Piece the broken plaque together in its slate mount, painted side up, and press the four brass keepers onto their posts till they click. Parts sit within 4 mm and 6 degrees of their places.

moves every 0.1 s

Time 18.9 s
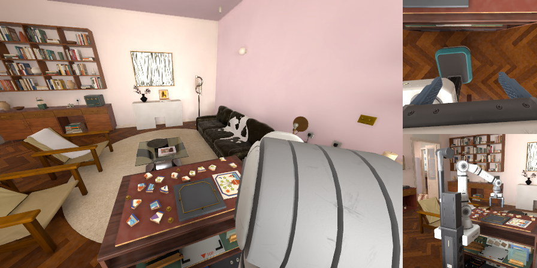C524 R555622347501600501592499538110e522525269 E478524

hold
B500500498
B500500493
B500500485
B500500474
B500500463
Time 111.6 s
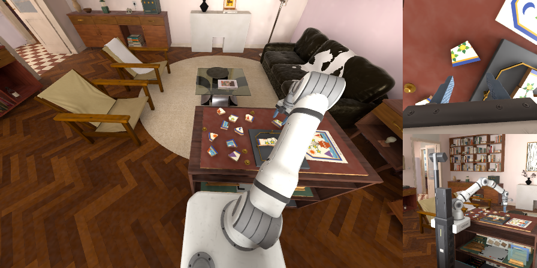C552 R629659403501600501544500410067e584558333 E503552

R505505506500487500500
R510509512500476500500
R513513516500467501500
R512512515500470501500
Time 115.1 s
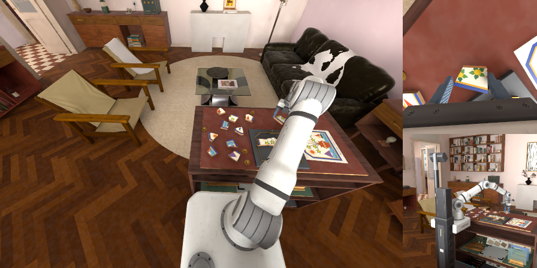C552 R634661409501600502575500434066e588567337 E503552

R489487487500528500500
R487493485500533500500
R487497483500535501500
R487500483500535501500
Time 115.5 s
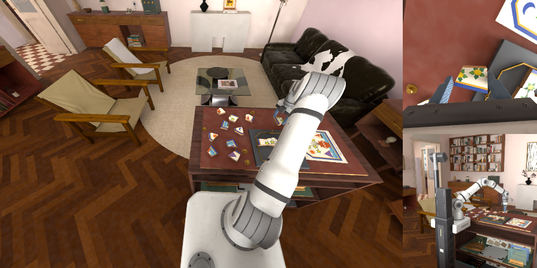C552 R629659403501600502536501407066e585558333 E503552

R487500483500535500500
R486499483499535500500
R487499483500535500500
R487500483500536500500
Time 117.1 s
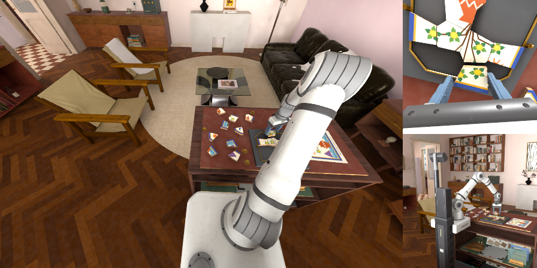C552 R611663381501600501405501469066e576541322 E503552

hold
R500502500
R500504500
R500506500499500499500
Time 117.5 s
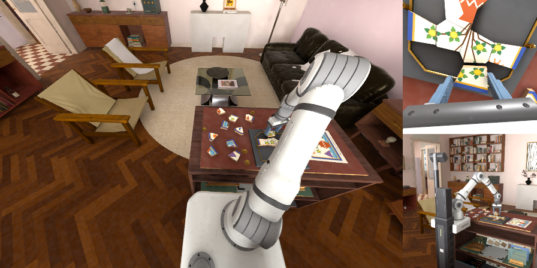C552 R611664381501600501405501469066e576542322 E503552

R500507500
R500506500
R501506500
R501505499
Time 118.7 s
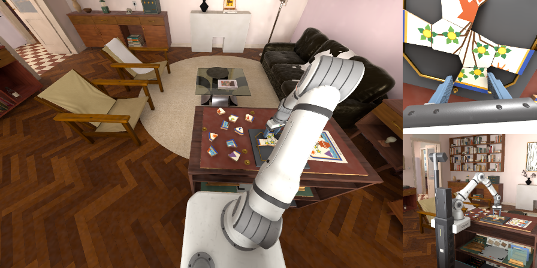C552 R611669381502600501405502468066e577544324 E503552

hold
hold
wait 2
R500495500
R500490500
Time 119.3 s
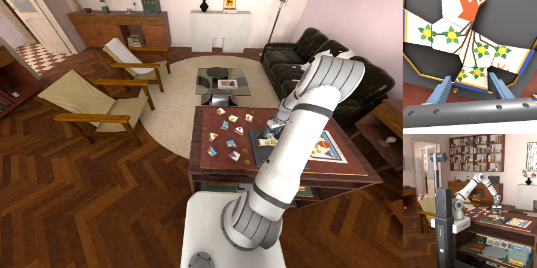C552 R611668381502600501405502468072e577544324 E503552

R500482500
R499478501
R494480505
R487487510500499500486
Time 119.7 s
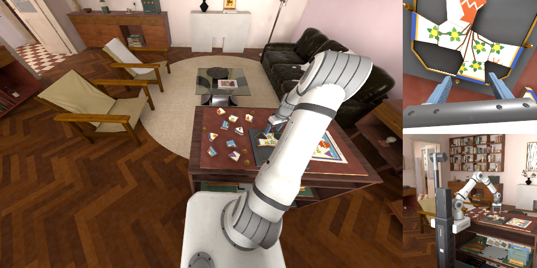C552 R610661382502600501405502468072e574541321 E503552

R477493519500498500500
R469498526500498500500
R462500531499497500500
R460500533500497500500
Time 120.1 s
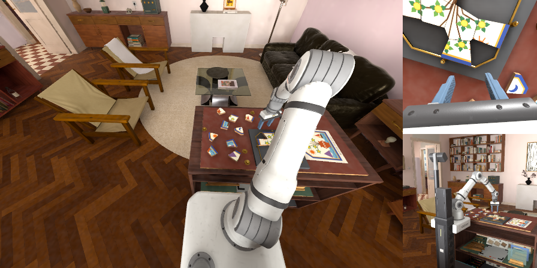C552 R598659392502600500406502465058e568542326 E503552

R459500534500497501500
R459500534500497501500
R459500534500497500500
R459500534501497500500
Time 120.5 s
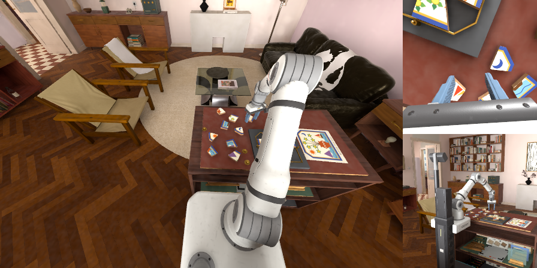C552 R581659406502600500408501461058e560546333 E503552

R459500533501496501500
R459501534500496501500
R459502534500497500500
R459503534501497500500
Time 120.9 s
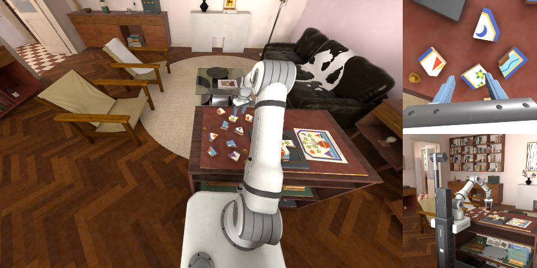C552 R564659421501600500410501456058e552554341 E503552

R459506533501497501500
R459508533500497501500
R461510532500497500500
R464509530501497500500
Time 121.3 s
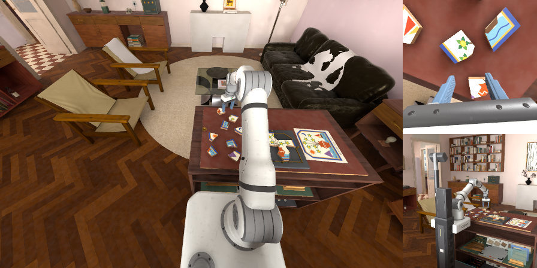C552 R547662434501600500412501452058e543565350 E503552

R473507522
R482505514500498501500
R491502507
hold
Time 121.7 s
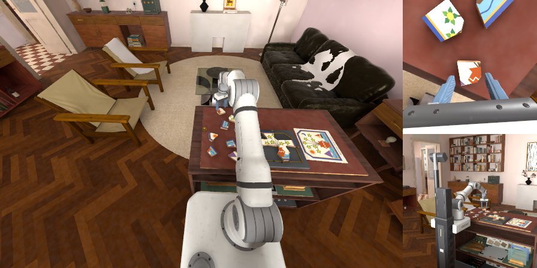C552 R538665441500600500414500450058e539574354 E503552

hold
hold
hold
R501503500
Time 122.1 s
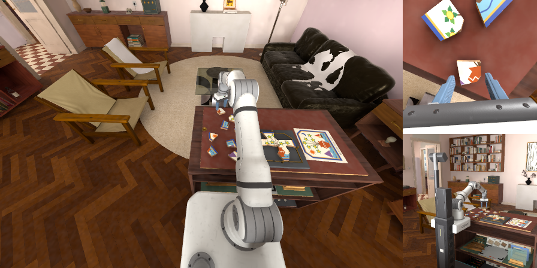C552 R538665442500600501414500450058e539574354 E503552

R501506500
R500510500501501500500
R500512500
R500512499
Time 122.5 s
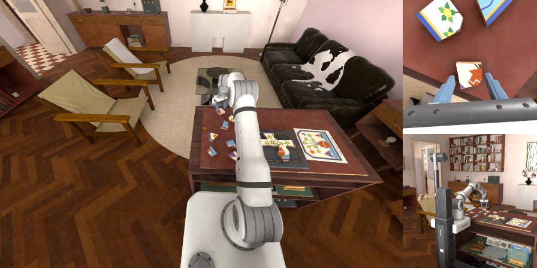C552 R538669442500600502413501450058e539575355 E503552

R500510500
R500507500
R500504500
hold
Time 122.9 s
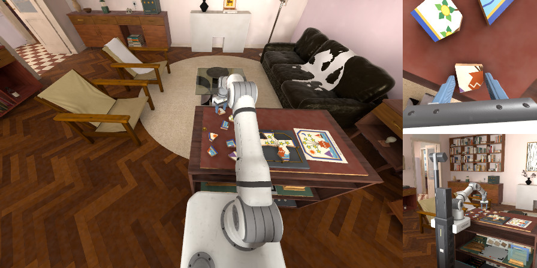C552 R538672442500600502413501450058e539577355 E503552

hold
R500500500500500499488
hold
hold
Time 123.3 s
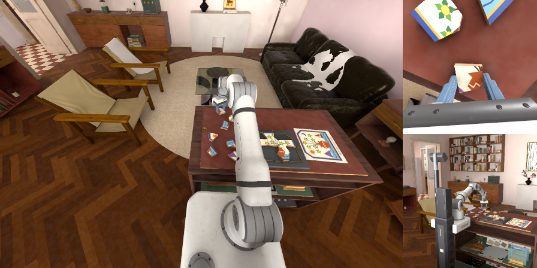C552 R538672442501600501413501450049e539577355 E503552

hold
hold
R500499499500500500496
hold
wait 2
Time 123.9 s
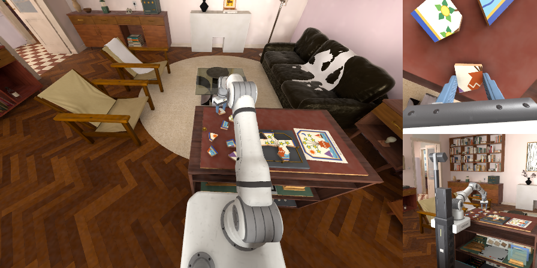C552 R538672441501600501413501450049e539577355 E503552

R500496500
R500491500
R500485500
R501481499500499500500
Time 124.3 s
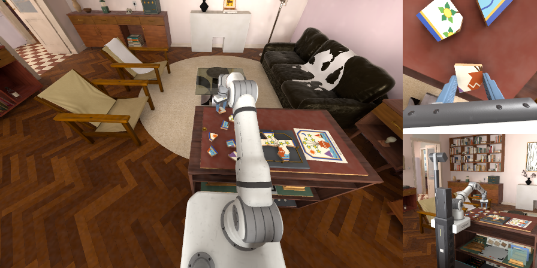C552 R538668442501600501413501450049e539575355 E503552

R505478494500494500500
R511478486500488500500
R520482475500479501500
R527488466500472501500
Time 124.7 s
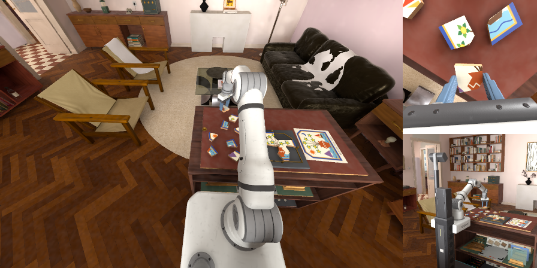C552 R544660434500600502427501432049e541565350 E503552

R533494459500467500500
R535497456500465500500
R535499455499464500500
R535499456499464500500
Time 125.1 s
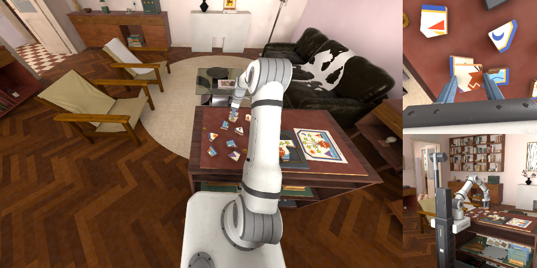C552 R559659416499600502469502405049e549551339 E503552

R535500456500464499500
R535499455500465499500
R535499455500465500500
R535499456500464500500
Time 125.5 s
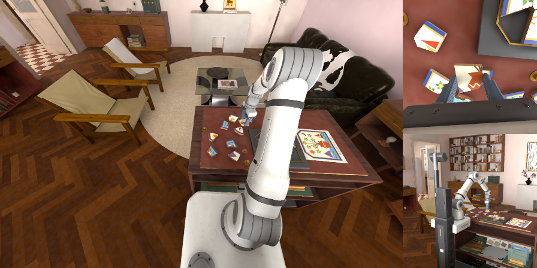C552 R573659397499600502519502402049e556541329 E503552

R536500456499464499500
R535500456499464499500
R535500456499464500500
R535501456500464500500
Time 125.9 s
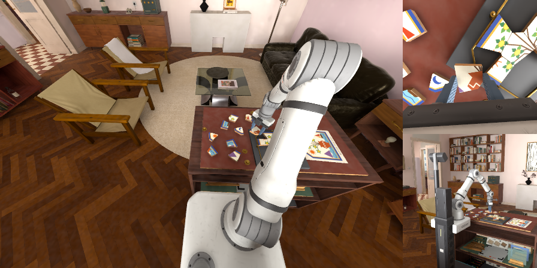C552 R588659379499600501566502424049e563535319 E503552

R535503456500464499500
R535504456500464499500
R534504458500465499500
R531504462499468499500
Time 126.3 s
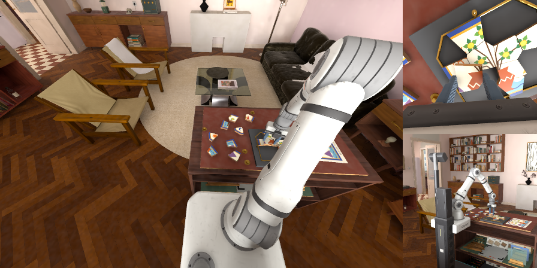C552 R603661361500600502594501466049e570531311 E503552

R523503471499475499500
R515502481500483499500
R508501491500491500500
R502500497
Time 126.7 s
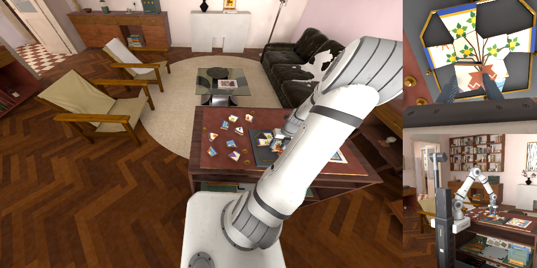C552 R608662354500600501599500487049e574531307 E503552

R500500500
hold
hold
R500502500
R500505500
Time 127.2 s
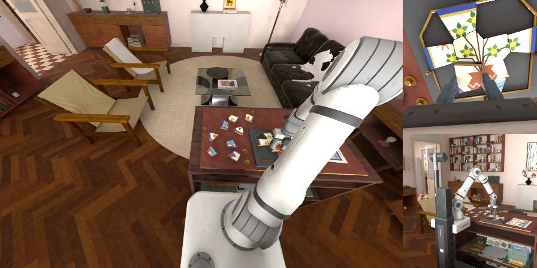C552 R608662354500600501599500487049e574531307 E503552

R499507499
R499507499
R500506500
R501506501
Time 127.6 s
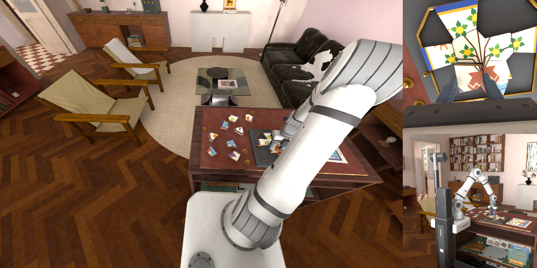C552 R608665354500600501599500487049e575532309 E503552

R502505501
R502504500
R501502500
R500501500
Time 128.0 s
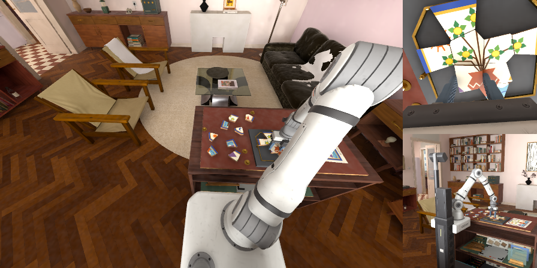C552 R609667354500600501599500487049e576533310 E503552

hold
R500500500500499500510
R500500499500499500504
hold
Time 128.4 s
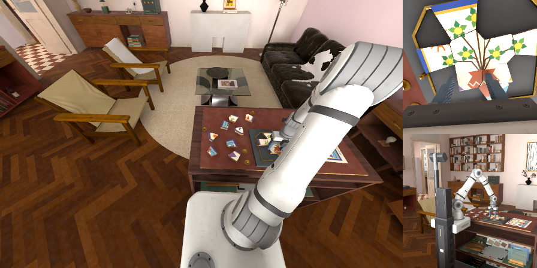C552 R609667354500600501599500487057e576533310 E503552

R500500500
hold
hold
hold
R500496500
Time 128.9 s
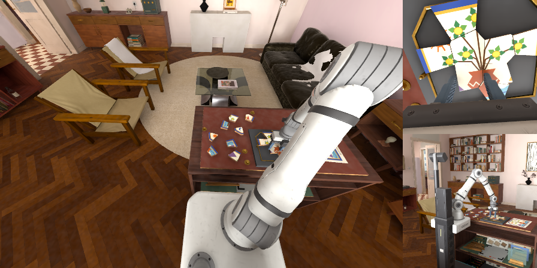C552 R609667354500600501599500487053e576533310 E503552

R500492500
R500485500
R499482500
R493484502
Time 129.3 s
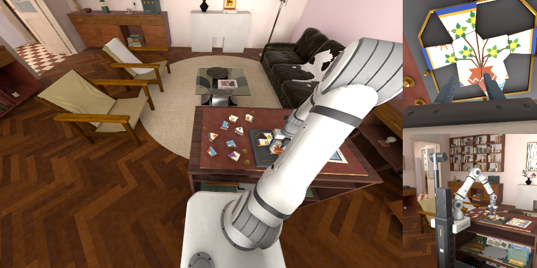C552 R609662354500600501599500487053e574531307 E503552

R485489504500499500513
R472494508
R462498512500498500500
R455500514500497500500
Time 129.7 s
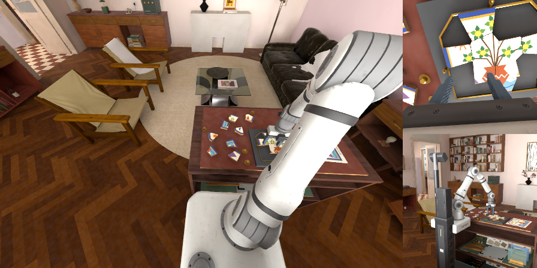C552 R598659357500600501599500489066e567528307 E503552

R452500515500497500500
R451499516500497501500
R451500515500497501500
R451500515500497500500
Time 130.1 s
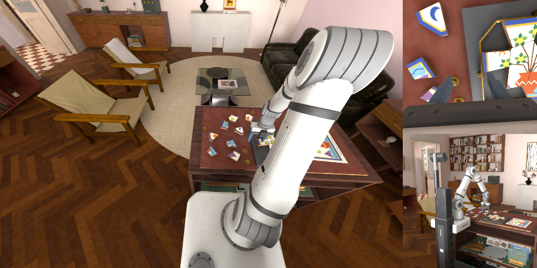C552 R578659364500600501600500494066e558527309 E503552

R451500515500497500500
R451500515500497501500
R452500515500497501500
R451501516500497501500
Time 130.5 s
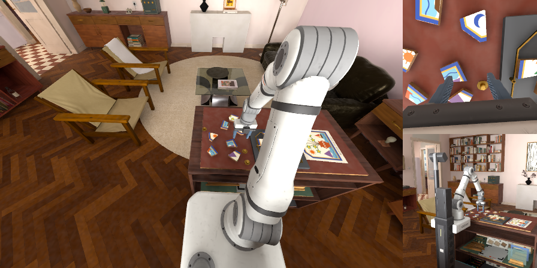C552 R557659370500600500600500498066e548528312 E503552

R451503516501497500500
R451507516501497500500
R452509515500497501500
R454510515500497501500
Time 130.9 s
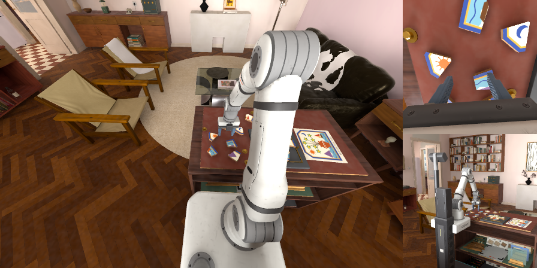C552 R536662377500600501600500502066e538531318 E503552

R458510513500497500500
R467507510
R478504507500498501500
R490502503500499501500
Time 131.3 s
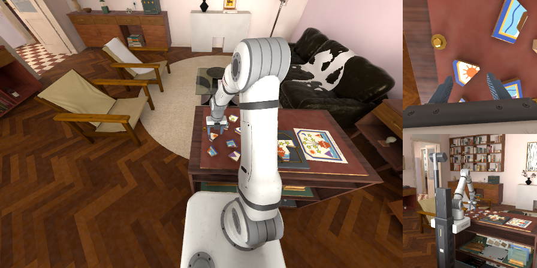C552 R522665381500600501600500506066e531535322 E503552

hold
hold
hold
hold
R500503500
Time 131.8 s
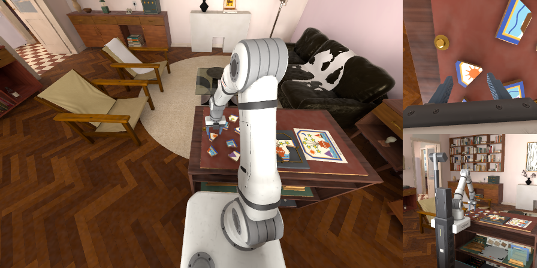C552 R521665382500600501600500506066e531535323 E503552

R500506500501500500500
R500510499
R500512499
R500512500
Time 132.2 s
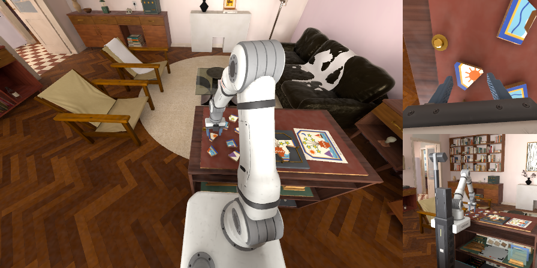C552 R521669381500600502600500506066e530536325 E503552

R500510500
R500507500
R500504500
R500502500
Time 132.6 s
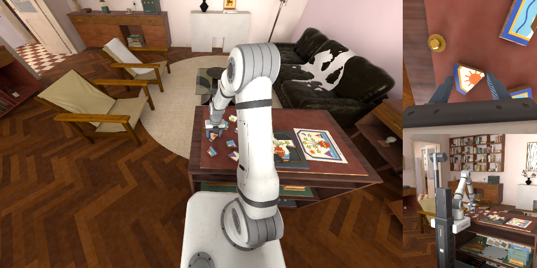C552 R521672382500600501600500506066e530538327 E503552

hold
R500500500500500500488
hold
hold
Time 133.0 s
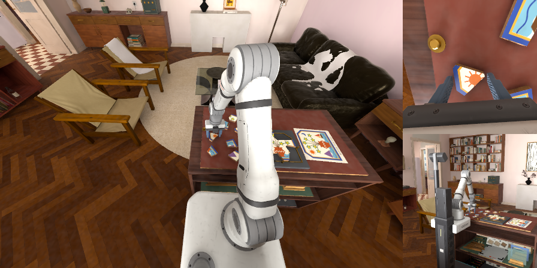C552 R521672382500600501600500506063e530538327 E503552

hold
hold
hold
R500496499
R500491499
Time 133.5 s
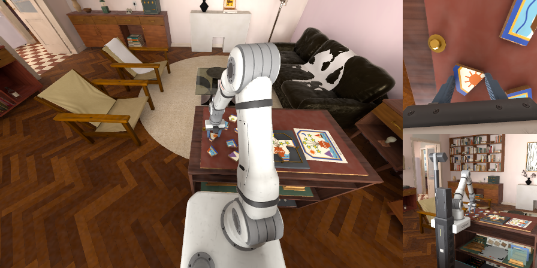C552 R521671381500600502600500506057e530538326 E503552

R500484500
R502480500
R508478500500503500500
R517479499500506500500
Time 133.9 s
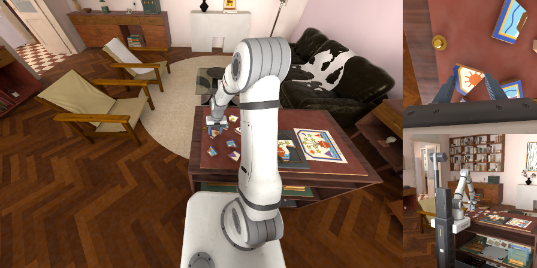C552 R524663381500600502600500503057e532534322 E503552

R531483498500511500500
R544488497500515500500
R552494497500517500500
R555498497500518500500
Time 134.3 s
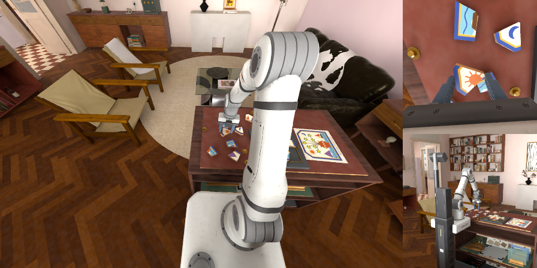C552 R542659380499600502598501482057e540531318 E503552

R556500497499519500500
R556500497500519499500
R556500497500518499500
R556501496500518499500
